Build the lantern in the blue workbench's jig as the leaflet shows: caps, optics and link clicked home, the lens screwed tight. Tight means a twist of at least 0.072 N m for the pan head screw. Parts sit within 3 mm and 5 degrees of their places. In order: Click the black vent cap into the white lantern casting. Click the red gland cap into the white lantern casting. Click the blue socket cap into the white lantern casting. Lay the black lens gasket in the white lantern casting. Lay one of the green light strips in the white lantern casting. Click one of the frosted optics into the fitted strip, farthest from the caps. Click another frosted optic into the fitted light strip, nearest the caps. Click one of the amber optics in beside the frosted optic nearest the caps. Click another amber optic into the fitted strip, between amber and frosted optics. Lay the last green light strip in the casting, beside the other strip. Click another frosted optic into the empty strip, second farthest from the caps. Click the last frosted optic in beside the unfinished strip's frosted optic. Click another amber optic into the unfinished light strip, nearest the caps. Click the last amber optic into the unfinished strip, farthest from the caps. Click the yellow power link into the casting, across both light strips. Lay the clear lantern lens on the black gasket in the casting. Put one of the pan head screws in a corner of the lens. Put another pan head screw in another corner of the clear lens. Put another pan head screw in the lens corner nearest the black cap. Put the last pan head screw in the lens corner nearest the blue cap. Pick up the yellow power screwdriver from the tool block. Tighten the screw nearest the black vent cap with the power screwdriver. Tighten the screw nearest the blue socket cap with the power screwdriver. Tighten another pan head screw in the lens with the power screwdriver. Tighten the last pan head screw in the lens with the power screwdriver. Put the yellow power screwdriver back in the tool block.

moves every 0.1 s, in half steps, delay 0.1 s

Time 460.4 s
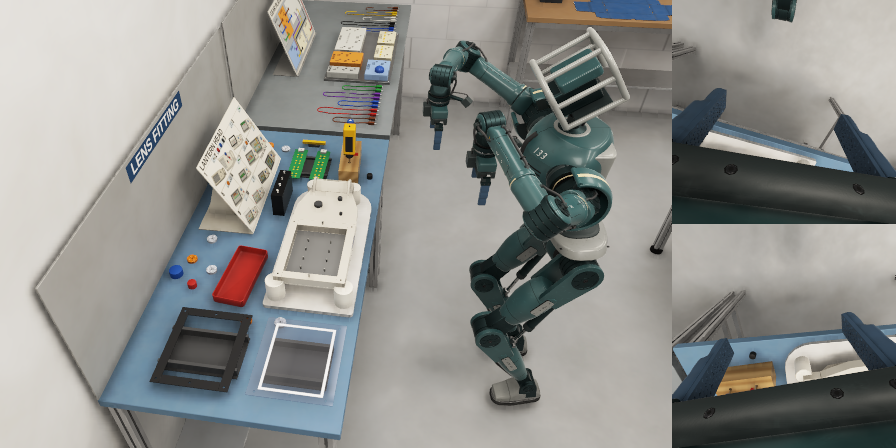C542 R574770641500600500497500400110e603734708 L594764569501600500498500400110e616727499

hold
B502501498
B506505492
B513509485
B520514478
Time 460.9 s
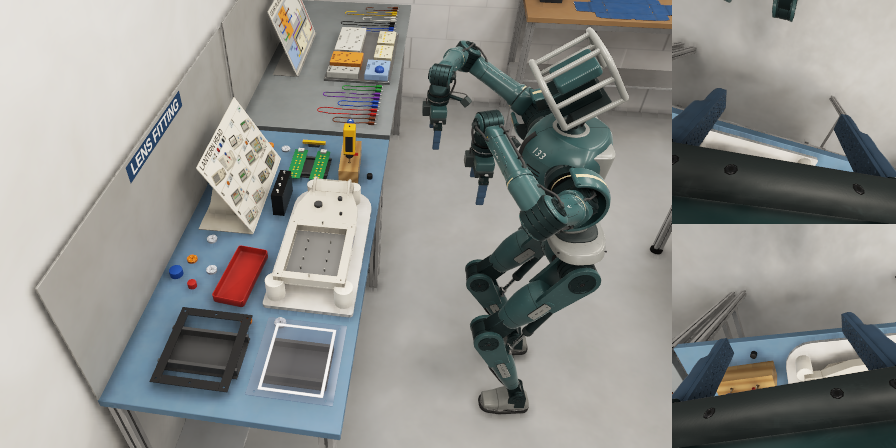C542 R573770642500600500496500400110e603734708 L592764569500600500496500400110e614727498

B526518471
B532522464
B537525458
B541528453
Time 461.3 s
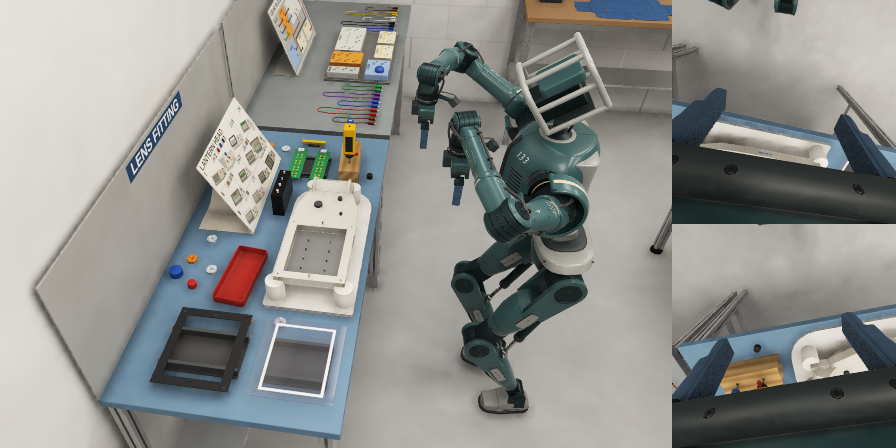C542 R564770643500600500486500401110e600734706 L575764569500600500486500401110e593727497

B545530449
B548531446
B550532444
B551533443
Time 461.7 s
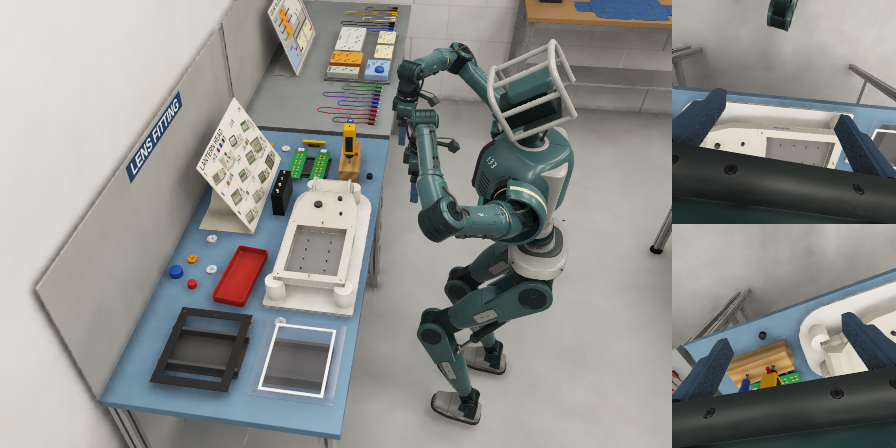C542 R549770648500600500470500405110e596734704 L549764573501600500470500404110e556727499

B551534442
B550533443
B549532444
B547531447
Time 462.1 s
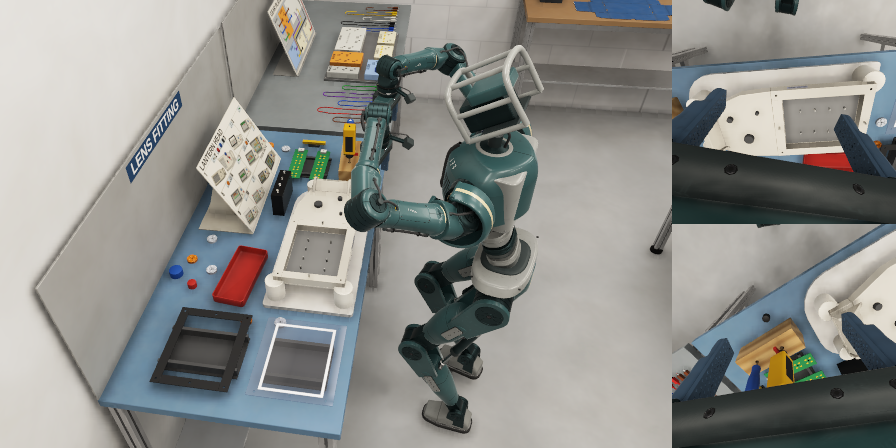C542 R534770656500600500454500411110e590734703 L520764582501600500454500411110e514727508

B544530450
B540527455
B535523460
B530520465
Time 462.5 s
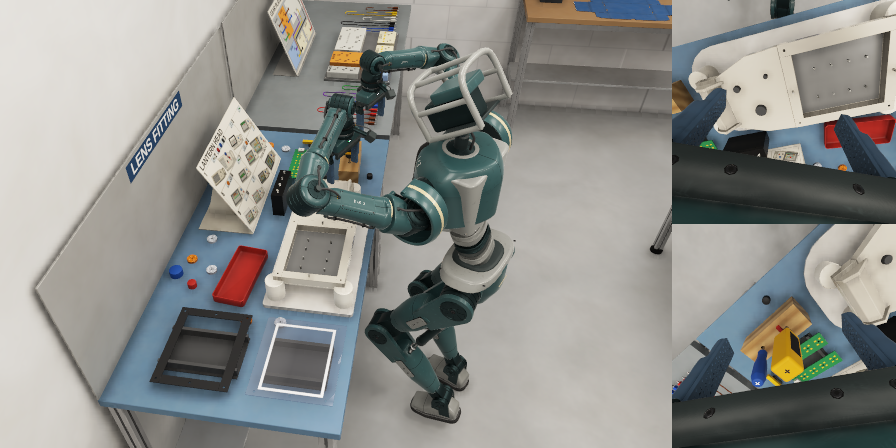C542 R523770664500600500441500419110e585734703 L498764594501600500441500419110e480727522

B525517471
B518513479
B512509486
B505504494
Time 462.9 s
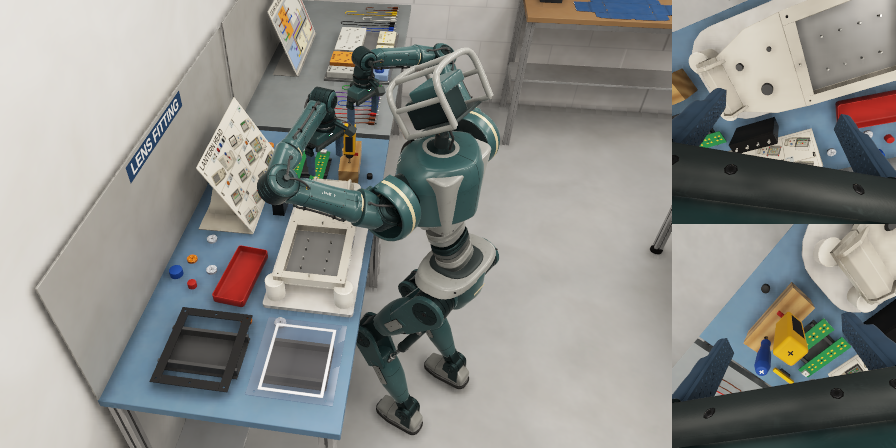C542 R518770670500600500435500424110e583734703 L487764602501600499435500424110e461727533

hold
hold
hold
hold
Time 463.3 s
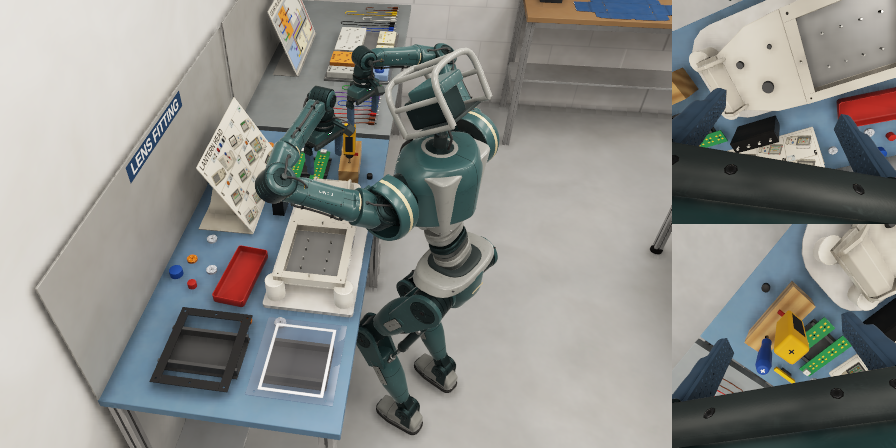C542 R518770670500600500434500425110e582734703 L487764602500600500434500425110e459727534

hold
hold
R500484500 L500484500
R501476502501498502460e506482493 L497474497500502500500
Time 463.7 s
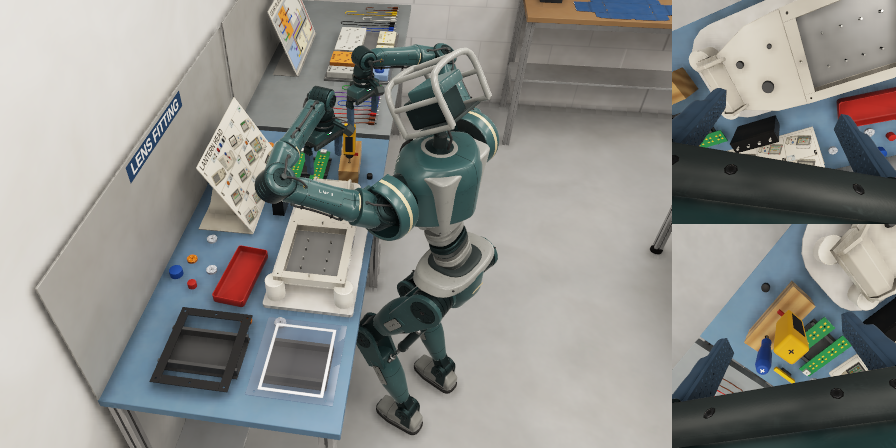C542 R518769670500600500434500425110e582734703 L487764602500600499434500425110e459727534

R509506512505492507460e525494504 L476490486500510500500
R515546524510484511460 L454512474500520500500
R515566531512480517460 L447526471500528500500
R515570529513478519460 L447532472500532500500
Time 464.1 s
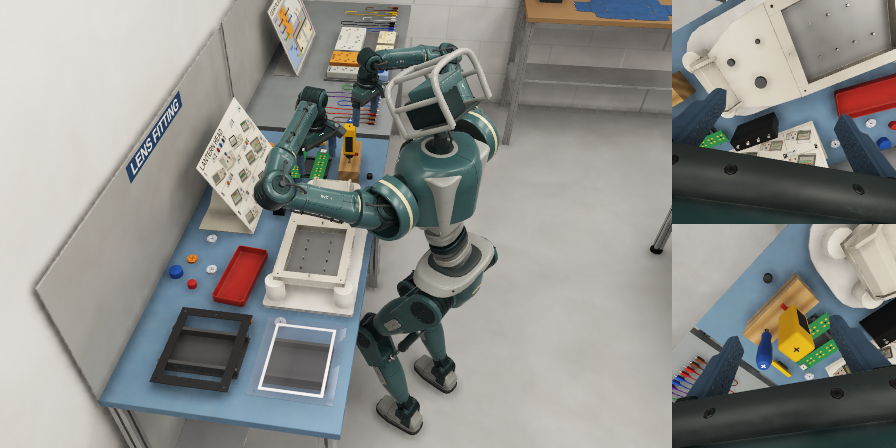C542 R520774674494600505441500419083e587734704 L480763598501600500427500432110e458730530

R515570529514476520460 L452534473500534500500
R514570527511476519500 L451534471501534502500
R511564519508482516500 L450534474499534503500
R506558511507488512500 L450534474498534501500
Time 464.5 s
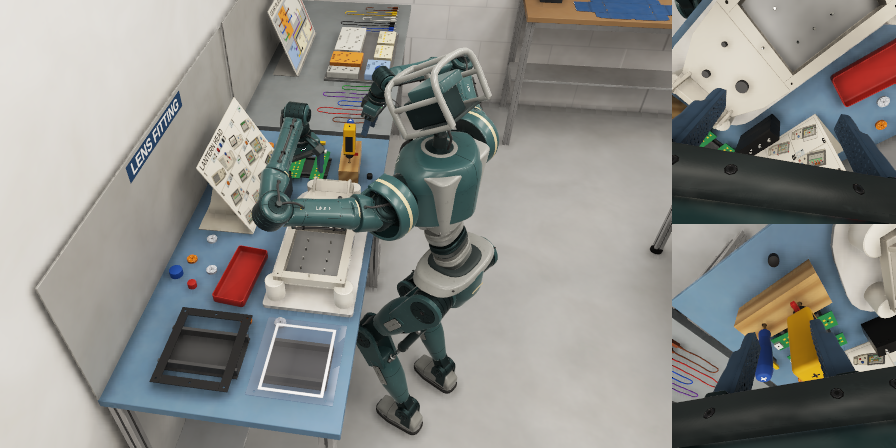C542 R523789680477597511456500410047e599745709 L469771592500600500411500454110e457739522

R502556506e517522505 L452534473500534500500
R501556502501498502500e505520502 L452536473501534502500
R500556500e501518502 L452536475501532502500
R500556500e499520503 L452534475500534500500
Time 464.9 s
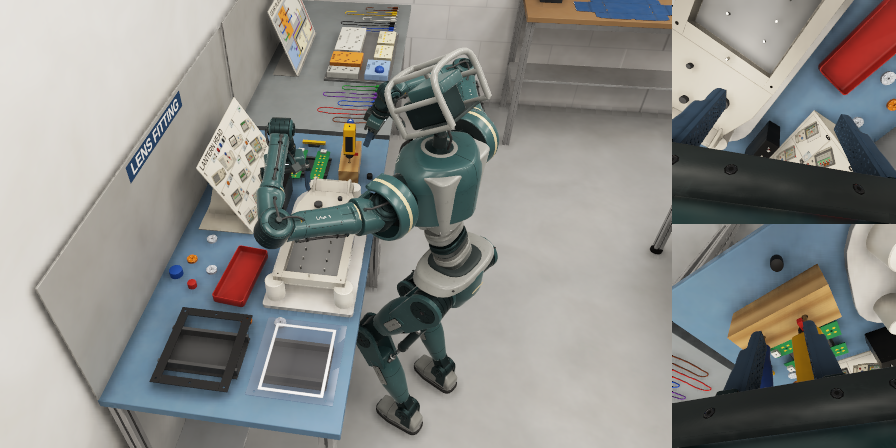C542 R523802681473595512460500408039e604751710 L458779586500600500402500478110e457747515

R500556500 L454534472500534500500
R500556500 L452536473500534500500
R500556500 L452536475501534502500
R500556500 L452536475501534502500
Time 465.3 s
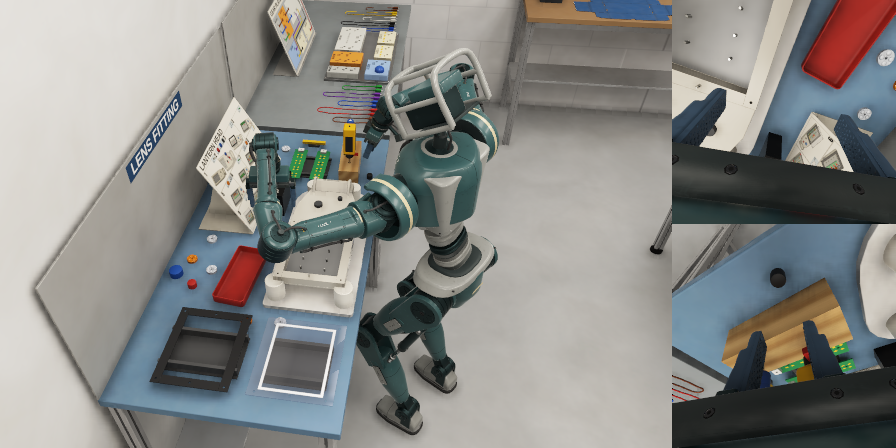C542 R523815681473595512459500409039e604756711 L447787580501600500400501504110e459753509

R500548500 L452536475500534500500
R502540499 L454536472500534500500
R502524499 L454534474501532502500
L458532477501528502500
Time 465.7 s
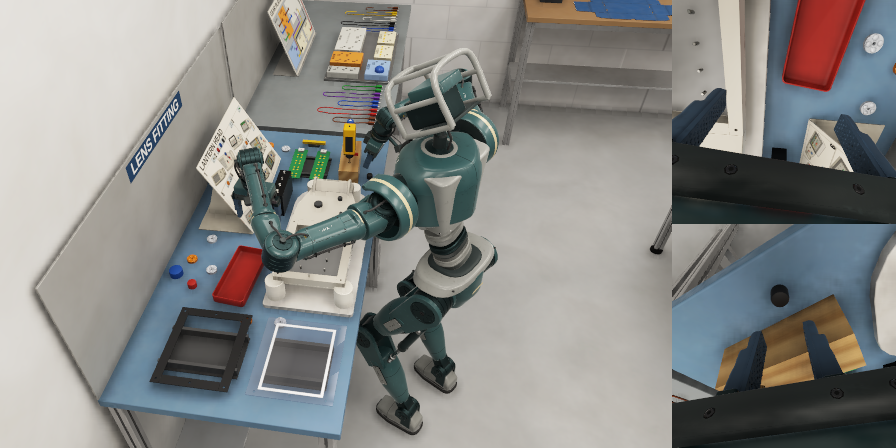C542 R523825681473595512459500409039e603761711 L436795574501600500405501530110e461757505

L463528480501520502500
L470522483500512500500
L484512491
hold
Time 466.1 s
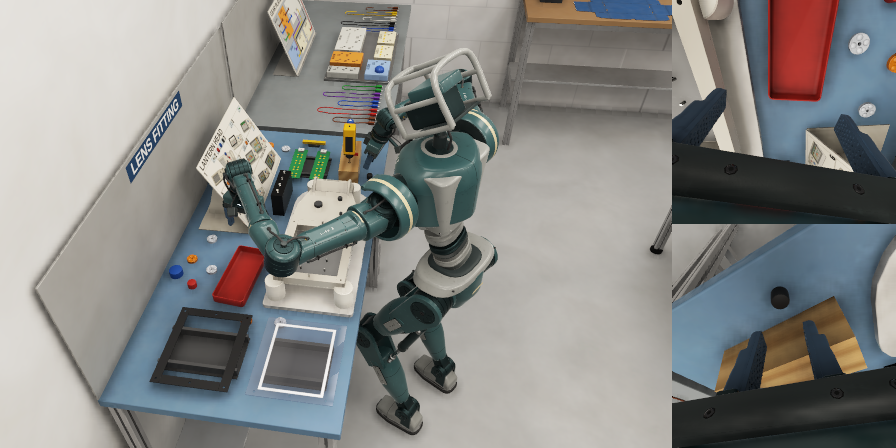C542 R523825681473595512459500409039e603762711 L429801570501600500410501543110e463759503

L500500500499500503500
L500500500
hold
R500504500
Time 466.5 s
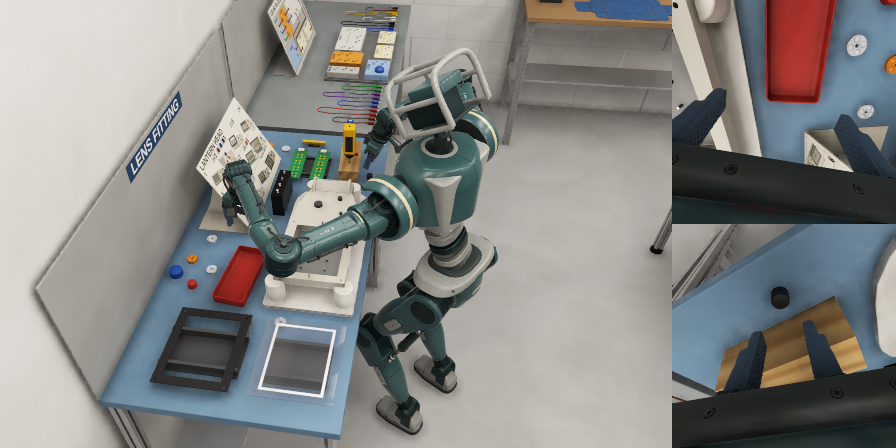C542 R523825681473595512459500409039e603762711 L429801569500600500410500543110e463759503

R501520497
R502538495
R501544496
R501544497
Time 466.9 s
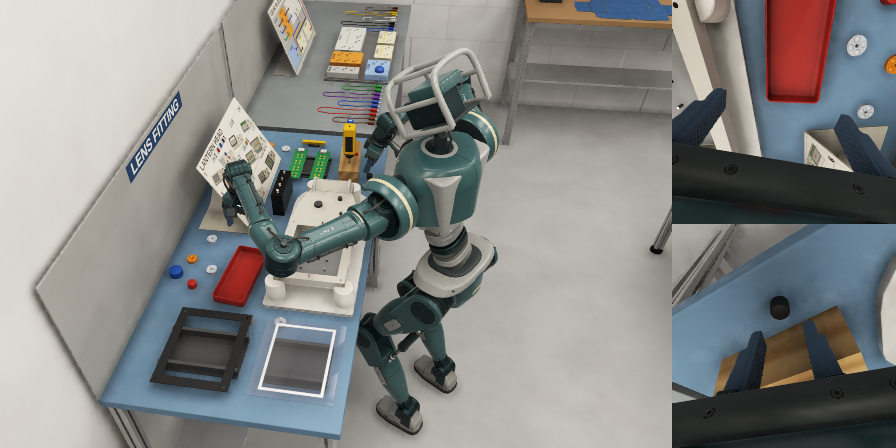C542 R523831680473595512460500409039e602764711 L429801569500600500410500543110e463759503

R502538499
R500532500
R500520500
R500506500
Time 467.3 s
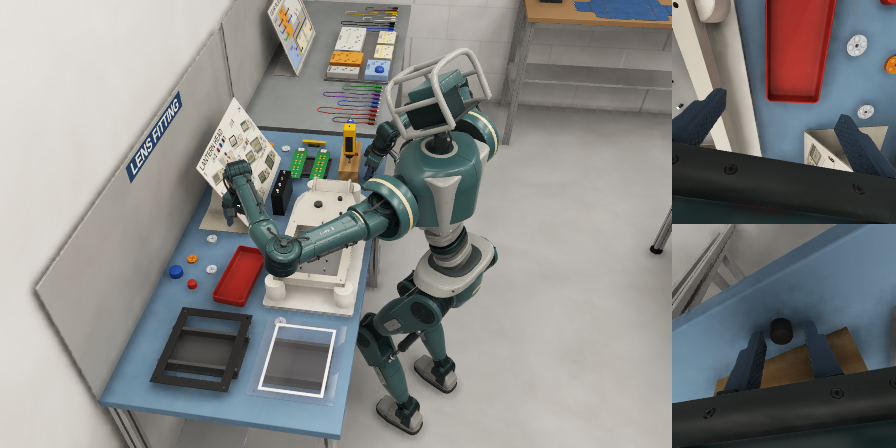C542 R524838680473595512459500409039e601768711 L429801569500600500410500543110e463759503

hold
R500500500500500500461
hold
hold
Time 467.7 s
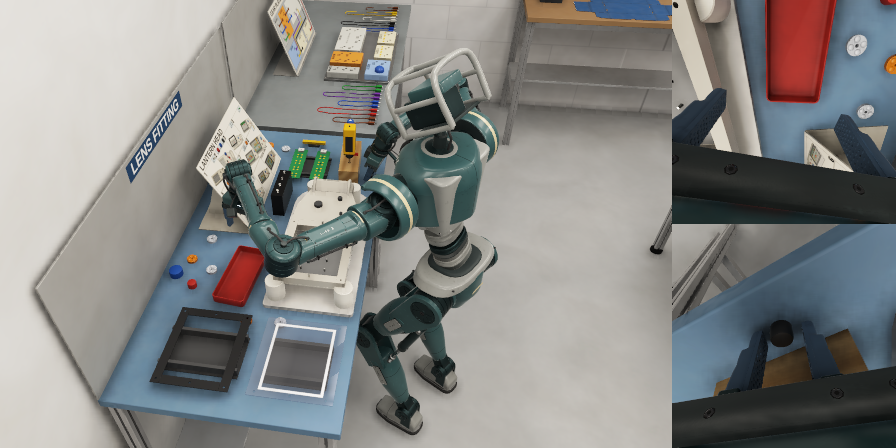C542 R524839680472595512459500409032e601768711 L429801569500600500410500543110e463759503

hold
hold
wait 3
R500484500
R499464498
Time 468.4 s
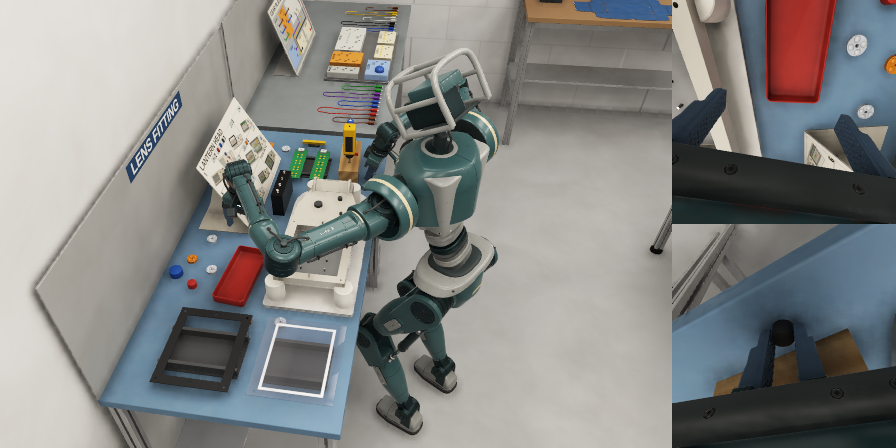C542 R523839680472595512459500409021e601768711 L429801569500600500410500543110e463759503

R498440494500498500500e499466503
R496420489499496498500
R490412474499494498500
R485414459500492500500
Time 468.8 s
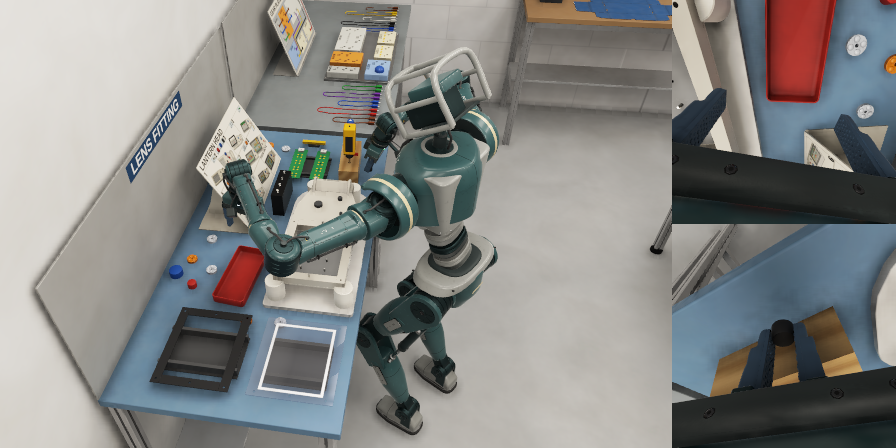C542 R523826679472595512461500408021e601762711 L429801569500600500410500543110e463759503

R479422444500492500500
R475434432500492500500
R472444423500492500500e425458483
R469454415500492500500e416458475
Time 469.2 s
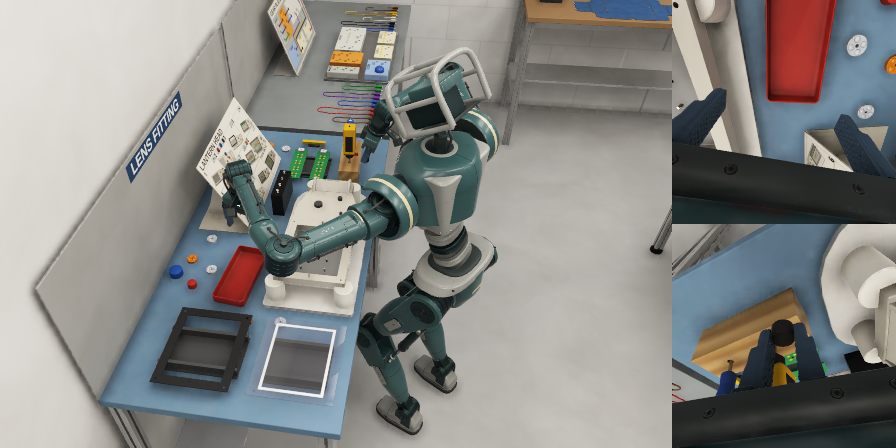C542 R519809667472595510466500406021e591754710 L429801569500600500410500543110e463759503

R468466412500492500500e412468470
R466474406498490501500e410474463
R466484406498492501500e411478456
R466490406498492501500e413480449
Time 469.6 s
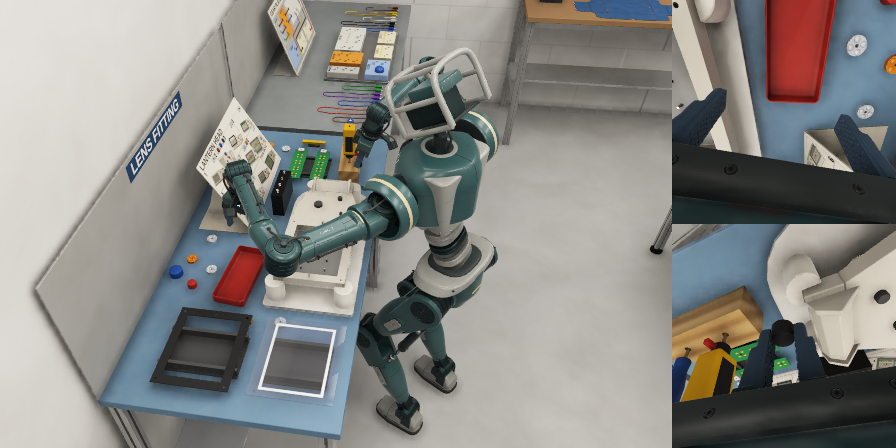C542 R512801647472596509473501404021e572746703 L429801569500600500410500543110e463759503

R468496405498492501500
R467500404498492501500
R466504406501490502500
R466510408501490502500
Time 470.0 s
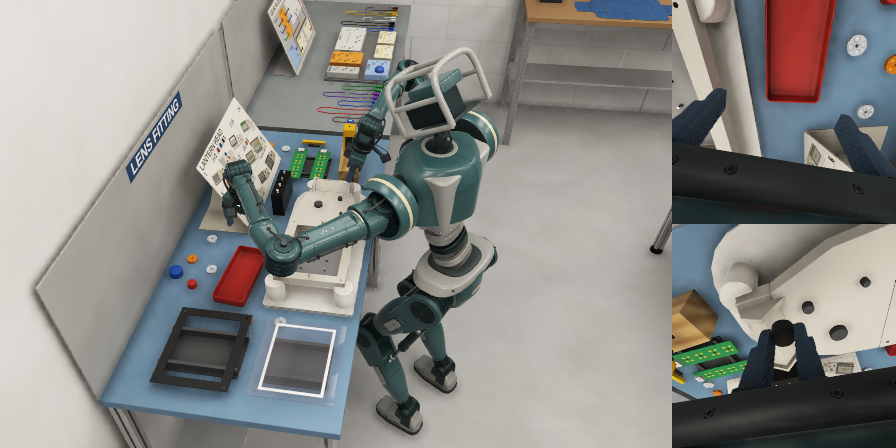C542 R505800626471596507478500402021e553742690 L429801569500600500410500543110e463759503

R470516413498492501500
R476522428
R484528455
R492530479500498500500
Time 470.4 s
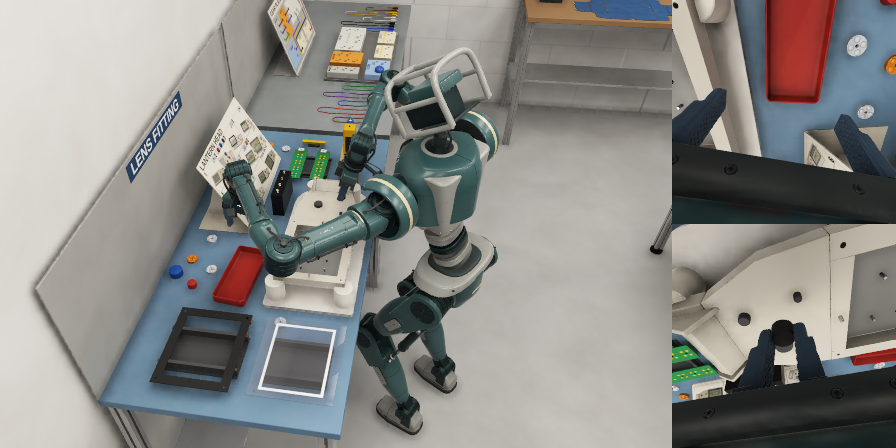C542 R498803607471596505484500401021e539743675 L429801569500600500410500543110e463759503

R498520494
hold
hold
hold
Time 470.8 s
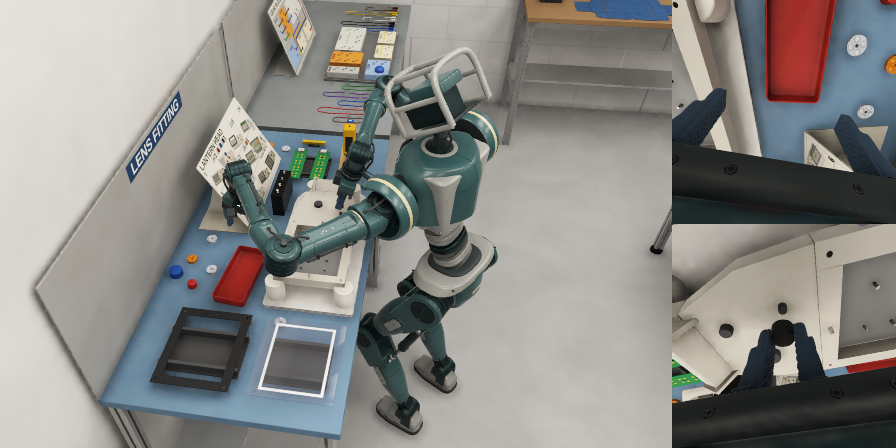C542 R497807604471596505485500401021e537745673 L429801569500600500410500543110e463759503

R500510500
R501522497
R501524497
R501518497
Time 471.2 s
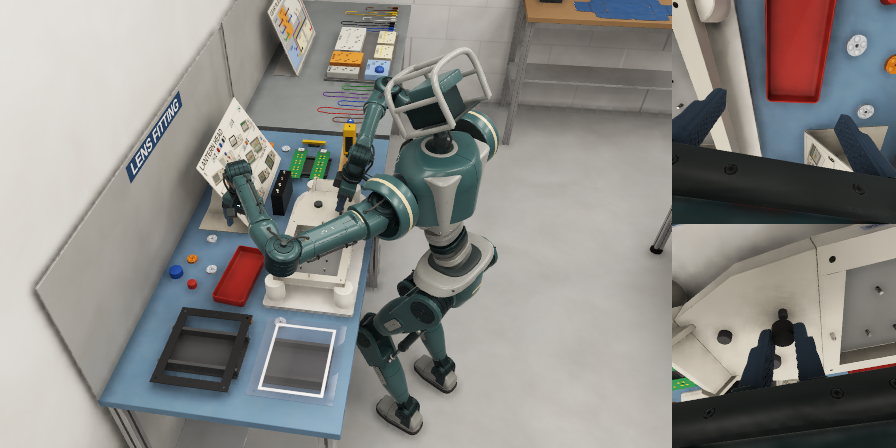C542 R497810604471596505485500401021e536746672 L429801569500600500410500543110e463759503

R501512497
hold
R500504500
R500508500
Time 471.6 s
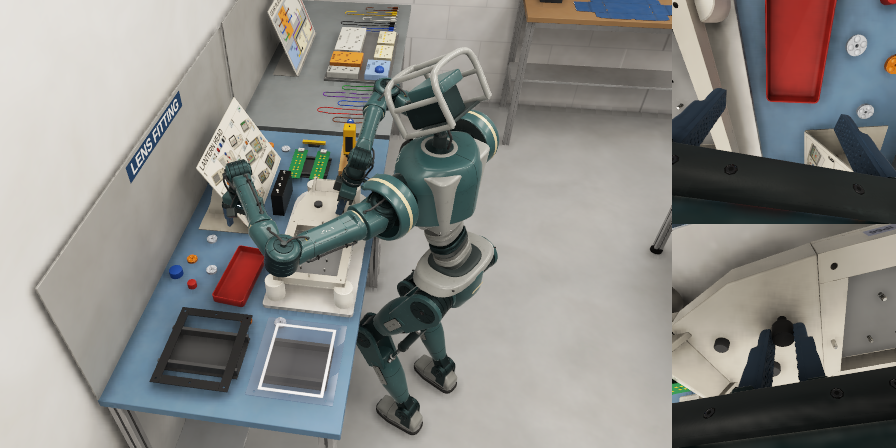C542 R497812604471596505484500401021e536747672 L429801569500600500410500543110e463759503

R500512500
R500514500
R500516500
R500516500
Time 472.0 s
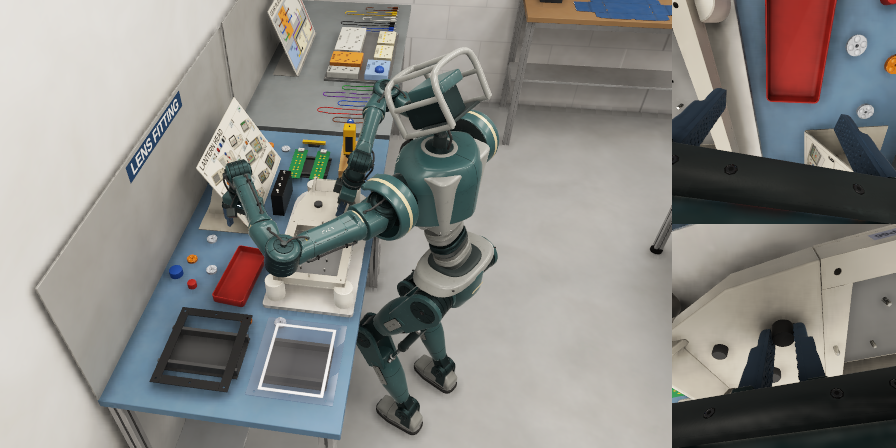C542 R497815604471596505484500401021e535749672 L429801569500600500410500543110e463759503

R500516500500500500500
hold
hold
R500508500
R501504502
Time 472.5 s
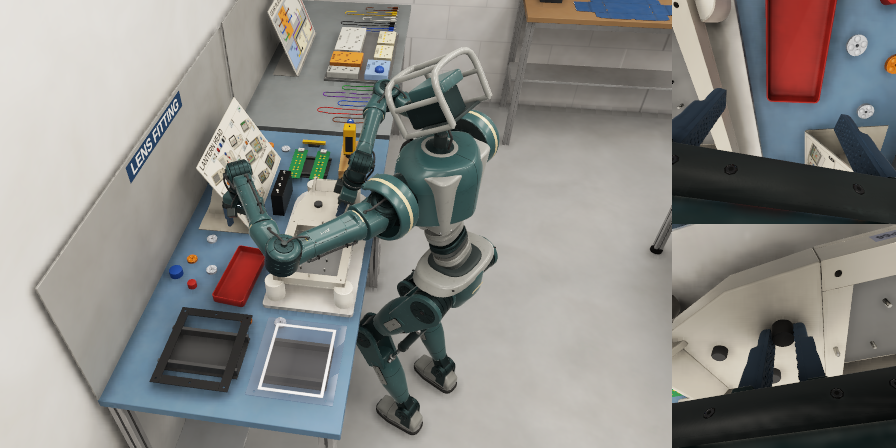C542 R497815604470595505485500401021e535749672 L429801569500600500410500543110e463759503

R501500502
hold
R500498500
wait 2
R501500502
R501502502498500501514
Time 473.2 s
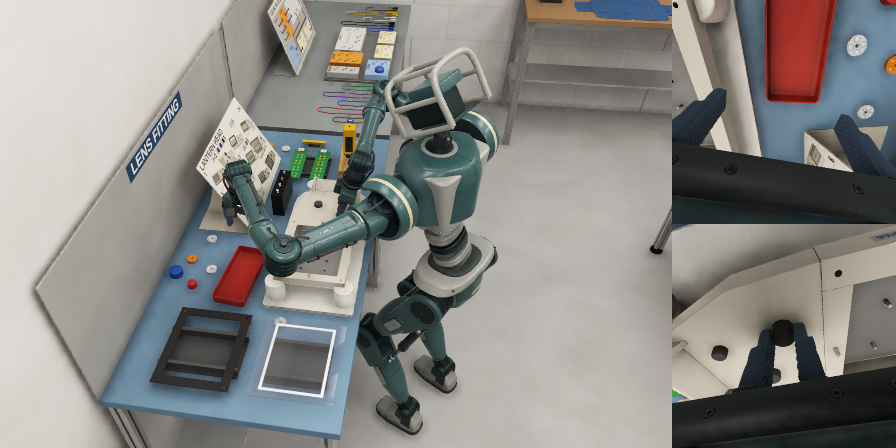C542 R497815604471595505485501401021e535749672 L429801569500600500410500543110e463759503

R501502502500500500511
R500502500
hold
hold
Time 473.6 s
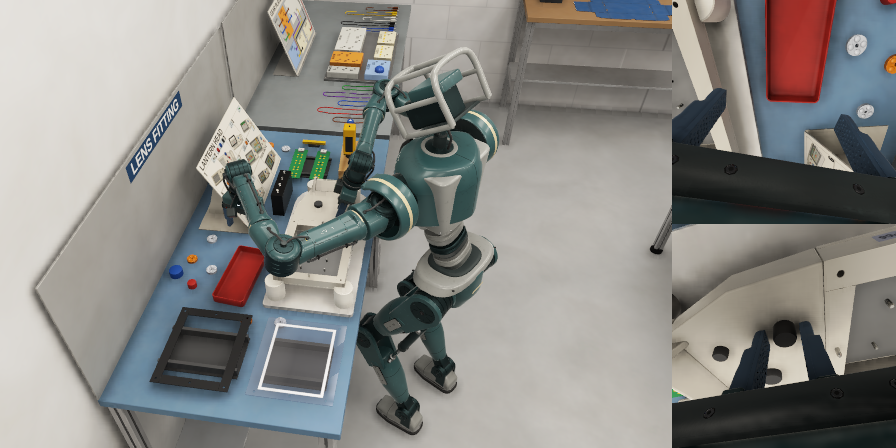C542 R497816604470595505485501401032e535749672 L429801570500600500410500543110e463759503

hold
R500484500 L500484500
R501468504498502501500 L495474498500500500460
R514458527499508498500 L465490487500500500460
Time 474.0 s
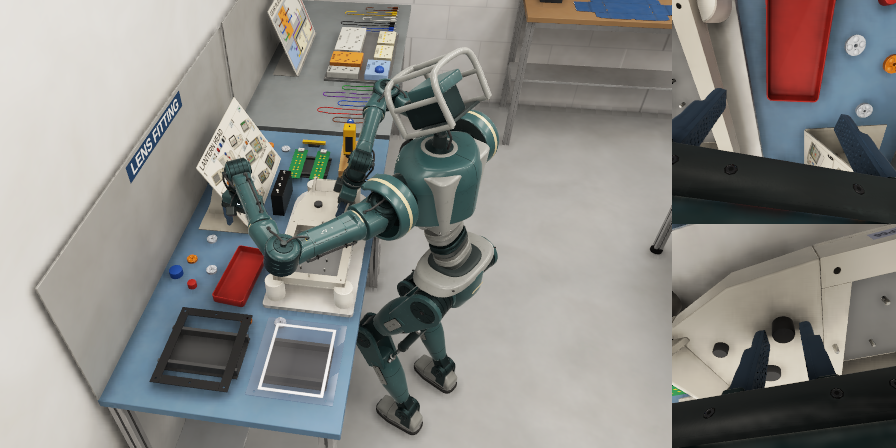C542 R497813604470595505484500401032e535748672 L428798569500600500410500543110e463759503

R529452551499514498500 L435516475500498500460
R535462566499522496500 L421536469502498499460e496498508
R540476575498530494500 L417546466500500500460
R543484578498536494500 L417550466501498502464
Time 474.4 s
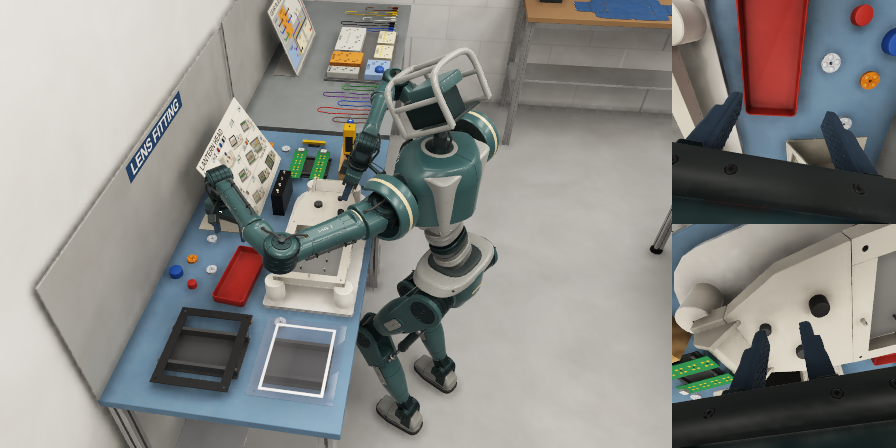C542 R504804616473596508471499404032e543743680 L414803564501600500409500542076e462758505

R544486580500536494500 L417556466
R546490579497536492500 L418556468
R546494579497536492500e567494550 L421558469
R546496579498534494500e573496548 L428560471501498502500
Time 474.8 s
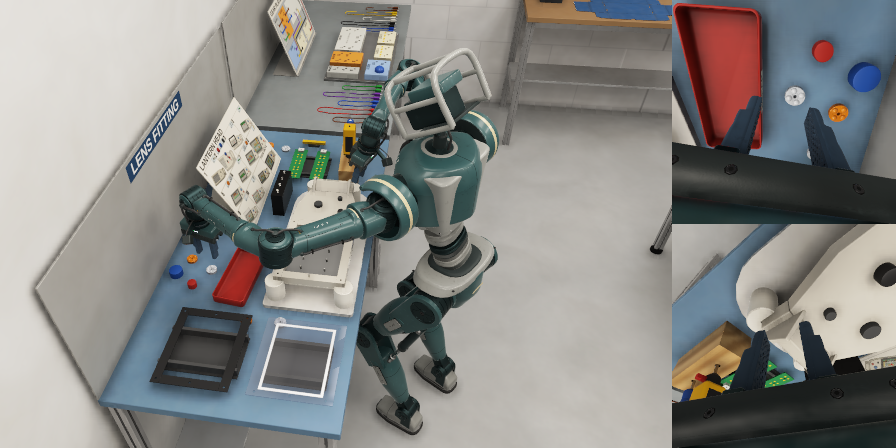C542 R514801633480597512446499416032e556742693 L397815556501600500409500541044e458760510

R546494579496534495500e578502544 L435560473
R544496580496536495500 L458552483
R544496580496536495500 L481542494
R545498577496534495500 L495524498
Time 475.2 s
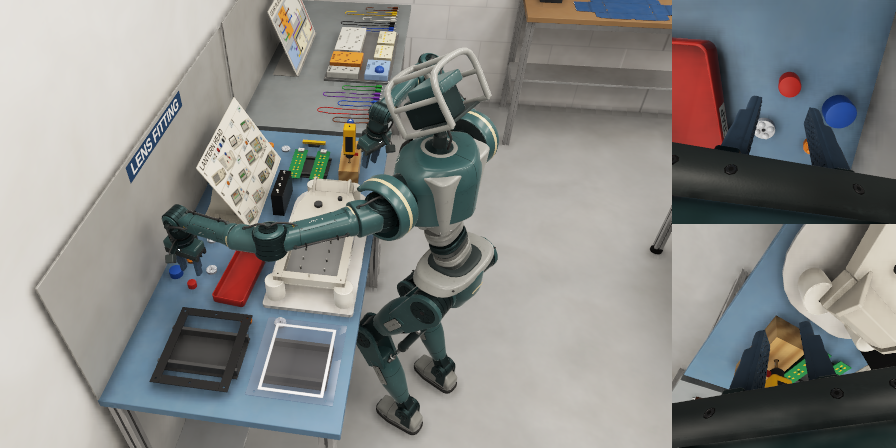C542 R524800651487598514425499433032e573742703 L385827551501600501409500541044e454763519

R545498577496534495500 L497508499
R546498579496536495500
R545498577497536497500
R545500577495534498500e587512504
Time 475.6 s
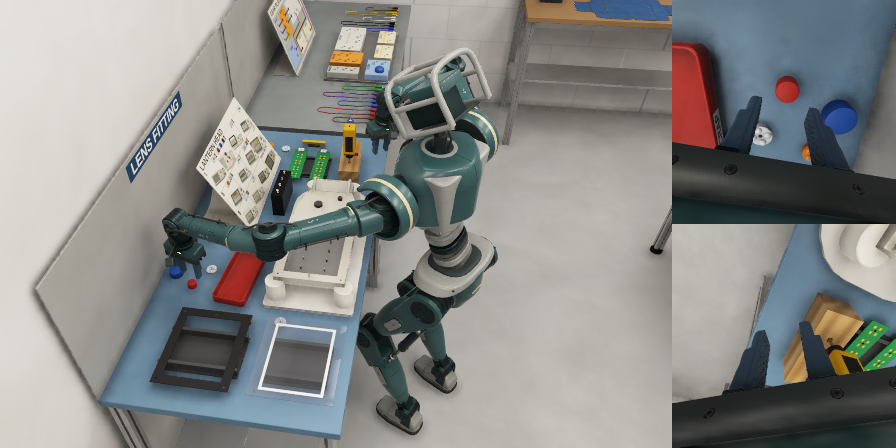C542 R534800668493599512410500456032e593746709 L385829551500600501409500541044e453764520

R546500579495534498500
R543500578495536498500
R543502576495536498500
R545502577495534498500
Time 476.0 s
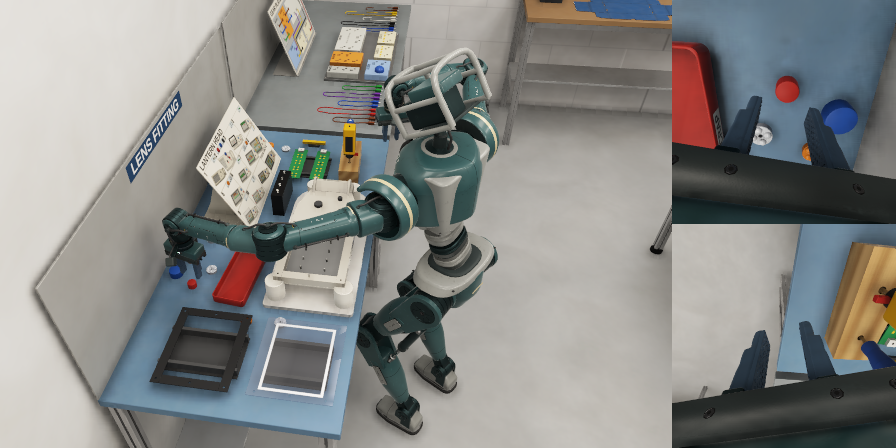C542 R544800685498600509402499482032e612750710 L385829551500600501409500541044e453764520

R545502577496534499500
R543502578496536499500
R543500576496536499500
R543502576496534499500
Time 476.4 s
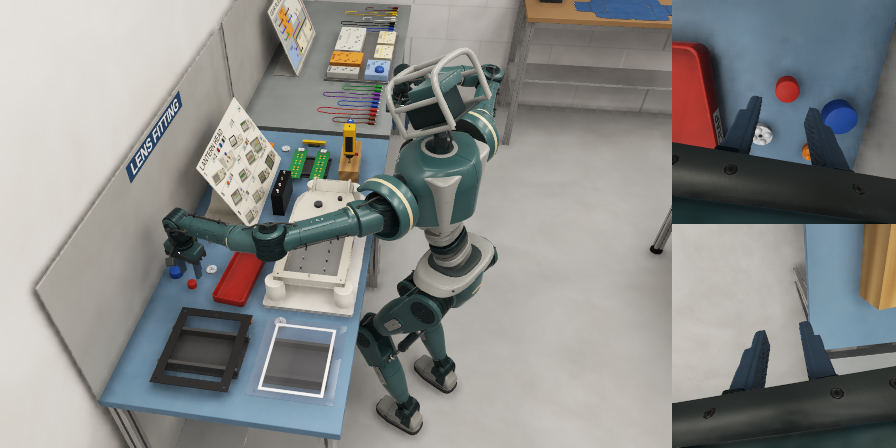C542 R554800703500600505400500509032e626755707 L385829551500600501409500541044e453764520

R543502576496534499500
R542502574496532501500
R541504570496528501500
R535504560498518501500
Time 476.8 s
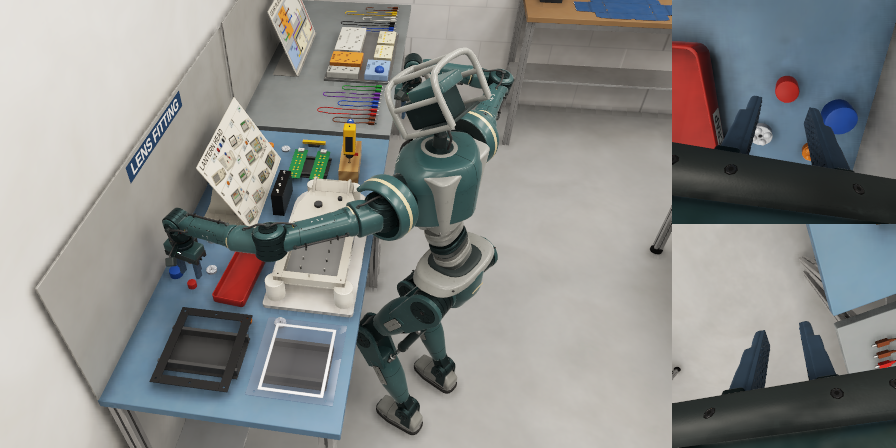C542 R563801719500600501406500534032e635758704 L385829551500600501409500541044e453764520

R525502544500508500500
R513500523
hold
hold
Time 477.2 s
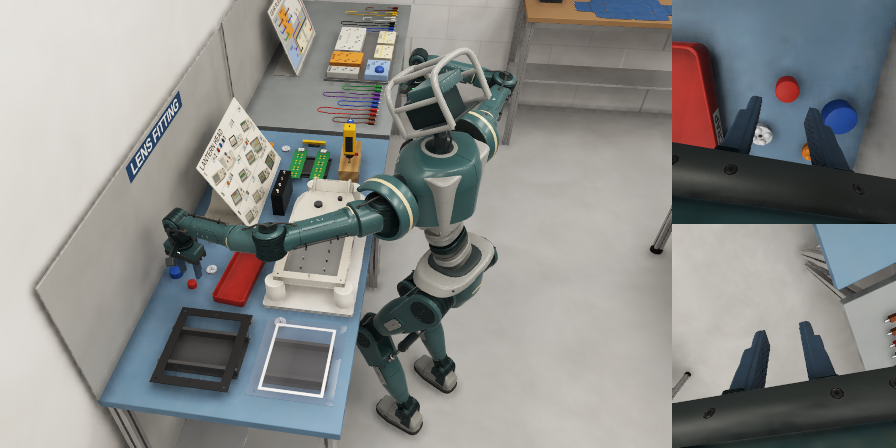C542 R567801727500600500408500539032e637759703 L385829551500600501409500541044e453764520

hold
L497512491
L492526484
L493534488
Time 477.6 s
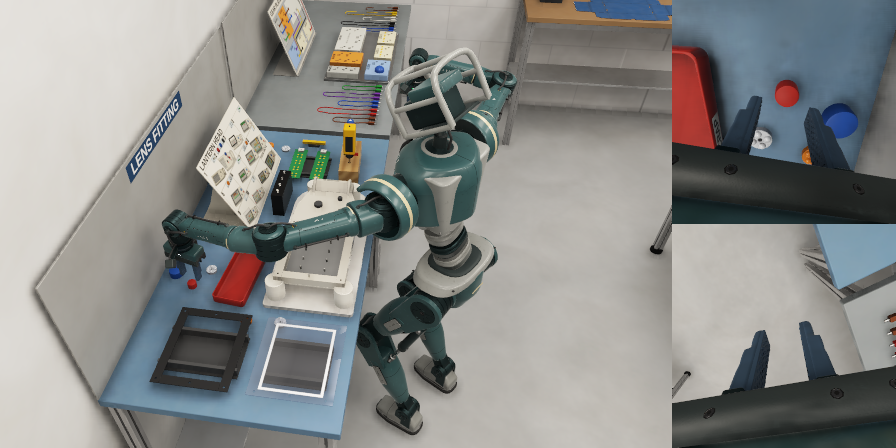C542 R567801727500600500408500539032e637759703 L385831550500600500409500541044e453764520

L496536495
L499534498498498501500
L500528500
L500516500
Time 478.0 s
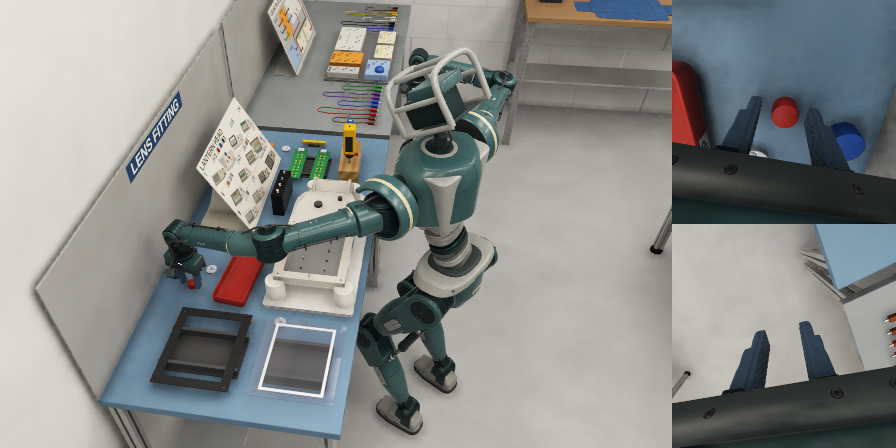C542 R567801727500600500408500539032e637759703 L384839549500600500408500540044e453767521

hold
hold
L500500500500500500460
L500500500500500500460
L500500500500500500460
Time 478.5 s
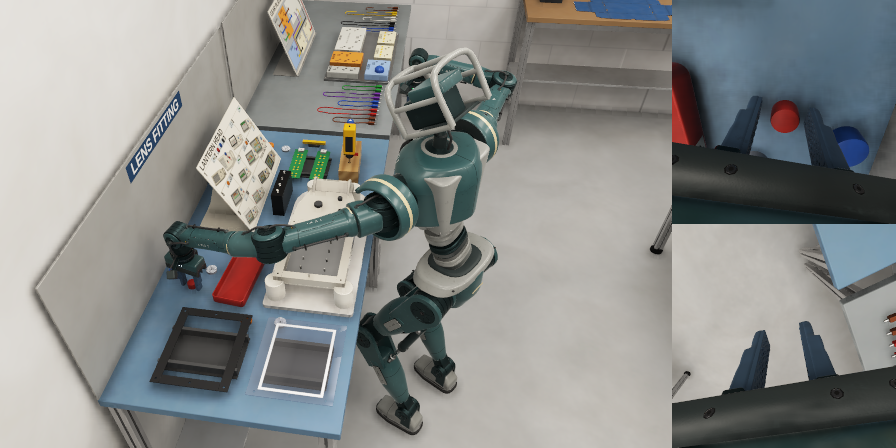C542 R567801727500600500408500539032e637759703 L384840549500600500408500540040e453768522

hold
hold
hold
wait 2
L500484500
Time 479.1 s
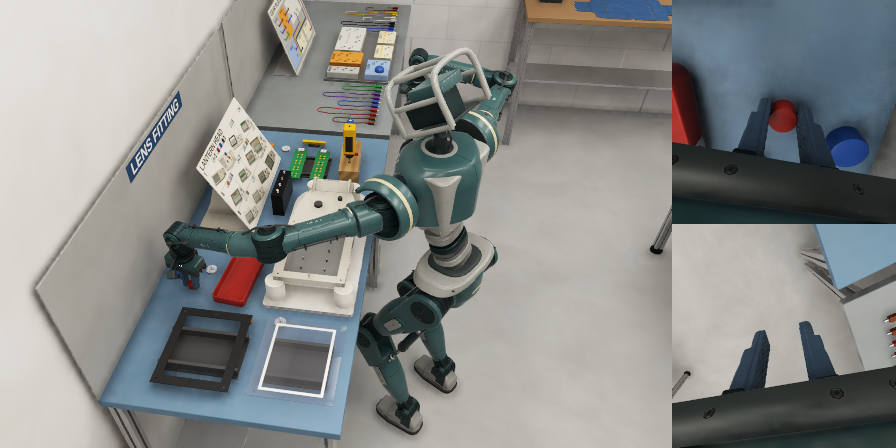C542 R567801727500600500408500539032e637759703 L384840549500600500408500540027e453768522

L505468502
Re500502500 L525450516e509472473
Re499494498 L548442532499498498500
L566446542499496498500
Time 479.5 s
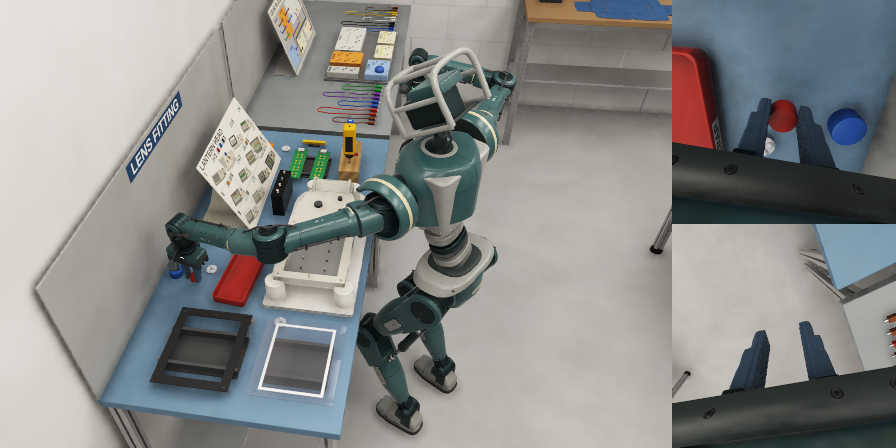C542 R567801727500600500408500539032e637760703 L387832551499600500408499540027e454765519

L580454550499494498500
L586462554501494497500
L586468556501494497500
L586472556500494500500
